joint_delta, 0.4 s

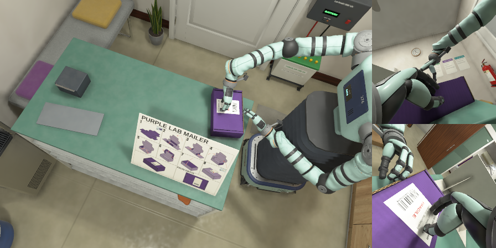R joints 66 19 -48 53 109 -76 -44, 569 3 966, 14 4 -99, -7 100 3, 29, tips 9 18 104, 18 60 106, 4 61 105. L joints 5 16 -40 98 67 18 -38, 440 1 932, 63 -65 -43, -61 -6 -79, 17, tips 13 -24 104, 18 -54 105, 3 -54 105. Torso joints 334. Base. Camera 751 610 2101, -1 -39 -92, -99 -15 8

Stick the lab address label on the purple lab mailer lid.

R468529490584482513544502t513498501i501501500m500500500 L500499501500501498499501t500500500i500500500m501500500 B500500500
